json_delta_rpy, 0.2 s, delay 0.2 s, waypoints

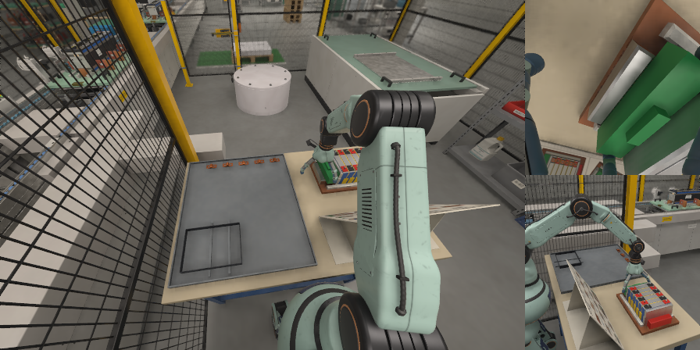R 565 -152 61, -1 -6 -100, 1 -100 6, 142, tips 0 -84 143, 85 43 137, -84 42 138. Base. Camera 45 199 705, 63 -9 -77, -14 -99 0

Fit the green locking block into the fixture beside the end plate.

{"arm": {"position": {"x": 0.0, "y": 0.0, "z": -16.0}, "rotation": {"roll": -0.2, "pitch": -0.1, "yaw": 0.0}, "thumb": {"thumb_x": 0.0, "thumb_y": -0.1, "thumb_z": 0.0}, "index": {"index_x": -15.6, "index_y": -3.0, "index_z": 6.9}, "middle": {"middle_x": 15.5, "middle_y": -2.8, "middle_z": 6.9}}, "base": {"forward": -0.8, "left": -0.4, "turn_left": 0.0}}
